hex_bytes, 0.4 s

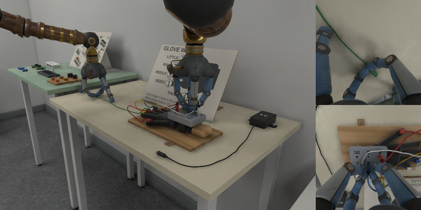R 117 280 799, -1 100 0, 4 0 100, 5, tips 0 -12 178, 13 0 179, 0 13 179, -12 0 179. L -325 368 1201, 0 100 0, -64 0 -77, 0, tips 0 8 163, 130 0 170, 1 -9 164, -130 0 169. Base. Camera 373, 0 33 94, 100 0 0

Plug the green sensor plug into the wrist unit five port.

80B7F07E8800800800F2D8006D68A89BA80290B7F999C9036487FC90891C8227E3800800800FFF8008008007E380180F800800800817800811801801803
